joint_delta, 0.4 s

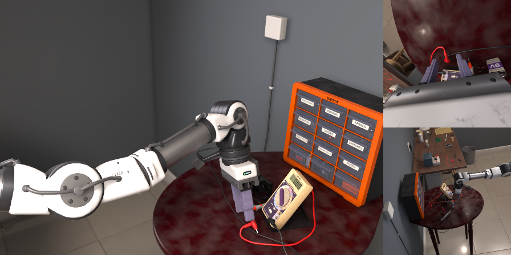R joints -33 65 -34 41 12 -102 23, 786 438 787, 24 -22 -95, -44 85 -30, 44. Torso joints 612. Camera 813 -228 1320, -20 87 -44, 97 22 1

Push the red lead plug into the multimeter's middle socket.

R501496499501499505500500
